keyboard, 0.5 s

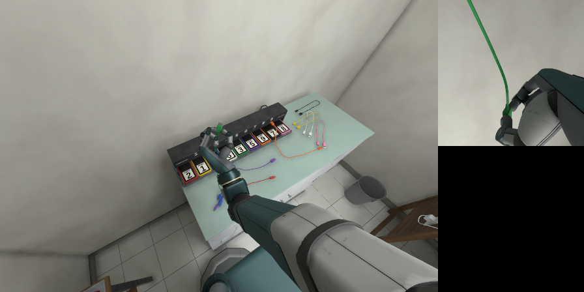R 0 367 326, 22 -41 88, -97 0 25, 5, tips 18 32 108, 18 58 109, 6 45 62. Base. Head 60 55. Camera 784, 0 82 57, 100 0 0

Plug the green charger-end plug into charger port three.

> d2 r47 s4 i3 e1 l1 x5 thumb 0 -4 2 index -1 3 3 middle 0 0 1
